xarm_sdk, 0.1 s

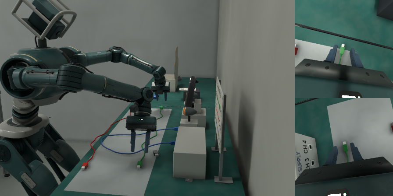R 532 -290 67, 1 -52 -85, -100 -2 0, 40. L 521 496 67, 0 52 -86, 100 1 1, 40. Base. Camera 734 -1318 519, -16 96 -24, 99 16 -1
right.set_servo_cartesian([531.5, -289.7, 67.5, 179.7, -31.4, -88.8])
right.set_gripper_position(309)
left.set_servo_cartesian([520.8, 495.5, 67.4, 179.2, -31.0, 91.0])
left.set_gripper_position(309)
base.move(0.0, 0.0, 0.0)

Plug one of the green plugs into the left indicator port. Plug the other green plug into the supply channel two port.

right.set_servo_cartesian([531.5, -289.8, 44.5, 179.9, -30.7, -89.3])
left.set_servo_cartesian([521.0, 493.2, 44.9, 179.5, -30.3, 91.4])
